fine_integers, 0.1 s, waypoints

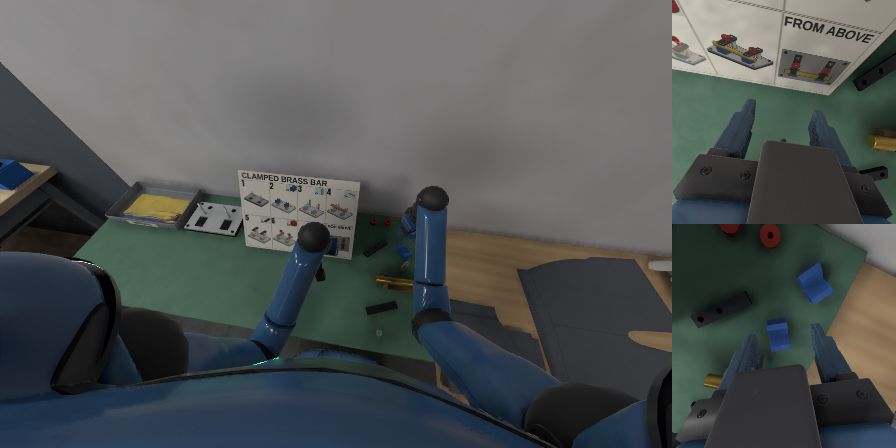R 575 -180 957, 19 1 -98, 51 -86 9, 61. L 457 102 963, 37 0 -93, 0 -100 0, 65. Base. Head 9 54. Camera 102 11 1621, 58 9 -81, 15 -99 0
57456,-18020,95668,29703,8299,2881,6146,45744,10248,96316,30808,-35,5944,6456,0,0,0,1497,9500

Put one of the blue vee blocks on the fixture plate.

60474,-19764,94881,29050,10963,1684,6146,45760,10311,96322,30809,-35,5938,6456,-19,17,1,1530,9493
